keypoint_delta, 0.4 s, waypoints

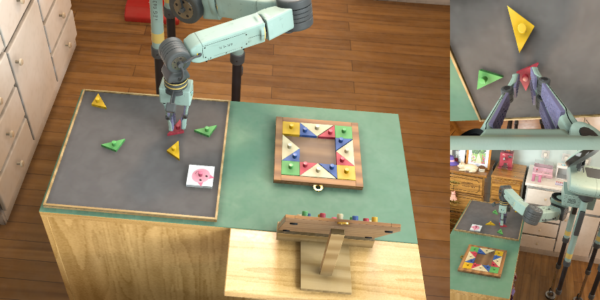R -101 1239 1201, 0 100 0, -99 0 15, 20. Base. Camera 2022, 2 75 66, 100 -3 0

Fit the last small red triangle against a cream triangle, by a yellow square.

R500506500479500503519500497 B500500500
